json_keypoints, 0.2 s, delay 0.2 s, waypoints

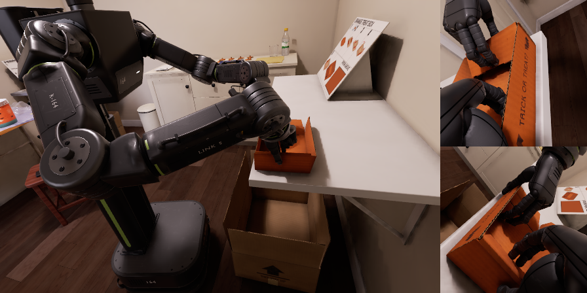R 548 -255 860, 21 -1 -98, 25 97 4, 33, tips 13 27 103, 20 73 105, 6 72 105, -8 34 53, -18 33 48. L 533 -105 835, -1 2 -100, -34 94 2, 53, tips 13 -6 105, 20 -71 105, 5 -72 105, -8 -34 56, -17 -33 50. Base. Camera 462 -683 1169, -11 85 -52, 99 5 -13
{"right": {"points": [522.7, -253.3, 977.2, 541.9, -280.6, 858.8, 554.9, -228.9, 861.1], "thumb": [13.3, 26.7, 103.3], "index": [20.1, 72.8, 105.1], "middle": [5.7, 72.5, 105.1], "ring": [-8.4, 34.4, 53.0], "little": [-17.9, 32.9, 48.3]}, "left": {"points": [533.4, -107.3, 954.6, 520.2, -70.5, 835.4, 545.3, -139.1, 833.9], "thumb": [13.1, -6.0, 104.7], "index": [19.6, -70.9, 105.4], "middle": [5.2, -72.4, 105.2], "ring": [-8.4, -33.7, 55.6], "little": [-17.5, -32.6, 50.4]}, "base": [0.0, 0.0, 0.000]}

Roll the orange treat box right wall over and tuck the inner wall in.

{"right": {"points": [526.2, -250.2, 970.6, 546.4, -271.6, 852.7, 556.0, -234.0, 853.9], "thumb": [13.2, 29.2, 102.6], "index": [19.9, 66.0, 104.9], "middle": [5.5, 65.9, 104.8], "ring": [-8.5, 33.6, 53.7], "little": [-17.7, 32.9, 48.2]}, "left": {"points": [535.5, -108.3, 939.5, 520.7, -68.8, 821.8, 544.2, -134.4, 817.6], "thumb": [-2.9, -8.9, 101.7], "index": [20.6, -70.9, 105.4], "middle": [8.6, -72.2, 108.5], "ring": [-8.5, -33.8, 53.8], "little": [-17.2, -32.6, 50.5]}, "base": [0.2, -0.4, 0.001]}
